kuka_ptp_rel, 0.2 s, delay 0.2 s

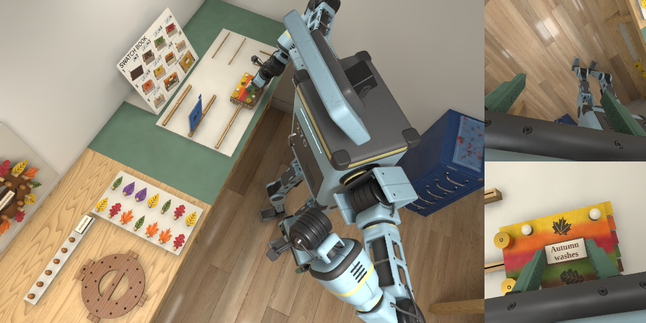R joints 83 126 -136 135 2 -40 -81, 99 -546 867, 36 -34 -87, -67 -74 1, 59. L joints 124 71 -80 128 119 -111 63, 282 319 1229, 0 0 -100, 0 -100 0, 110. Torso joints 511. Base. Camera 519 445 2120, -18 -42 -89, -96 29 6

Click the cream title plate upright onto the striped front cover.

R: PTP_REL {A1 0.19, A2 0.04, A3 -0.20, A4 -0.05, A5 -0.23, A6 0.05, A7 0.08}
R: GRIP(73.8)
